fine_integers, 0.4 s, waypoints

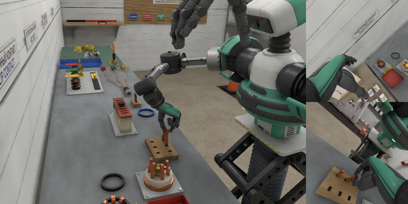R 370 -139 97, 1 1 -100, -100 3 -1, 3, tips 15 32 124, 16 56 125, 7 43 69, -10 40 61, -21 40 56. L 480 316 526, -1 -1 -100, -98 17 0, 96, tips 15 12 123, 21 -106 124, 4 -106 125, -13 -107 122, -28 -104 102. Base. Camera 700 700 591, -28 -88 -39, -96 29 2
36952,-13859,9691,-21846,22412,-31,264,1504,3217,12400,1640,5627,12544,674,4334,6928,-962,4023,6149,-2080,3982,5594,48043,31637,52589,20144,-23988,23,9600,1507,1201,12308,2109,-10566,12423,398,-10620,12530,-1253,-10690,12154,-2812,-10438,10221,0,0,0

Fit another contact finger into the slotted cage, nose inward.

40906,-7510,13442,-14031,27990,12,14,1601,4332,12047,1782,4592,12177,677,4339,6488,-961,4021,5858,-2089,4023,5293,48042,31654,52583,20144,-23989,25,9600,1507,1202,12308,2109,-10566,12423,398,-10620,12530,-1253,-10690,12154,-2812,-10438,10221,-9,-8,-1
